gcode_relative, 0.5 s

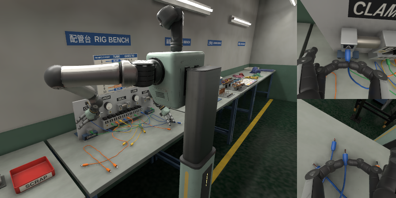R 289 -333 29, -65 -18 -74, -50 83 24, 7, tips 0 -15 130, 23 103 129, 0 9 132, -23 100 132. L 587 278 154, 65 -1 -76, -2 -100 -1, 0, tips 0 13 128, 23 -79 145, 0 -2 128, -23 -80 144. Base. Camera -456 729 637, 67 -68 -29, -72 -70 -2

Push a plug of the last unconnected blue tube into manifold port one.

T1 G91 G1 X45.0 Y101.7 Z67.7 A14.3 B-15.1 C27.9 S0.0
T2 G91 G1 X-48.2 Y1.8 Z24.5 A-1.0 B3.9 C2.0 S40.0
T2 M100 (thumb) 0.0 21.1 5.6
T2 M100 (index) 0.0 -15.8 -11.9
T2 M100 (middle) 0.0 -32.5 9.1
T2 M100 (ring) 0.0 -13.1 -9.8
M100 (base) 0.9 0.0 -0.1
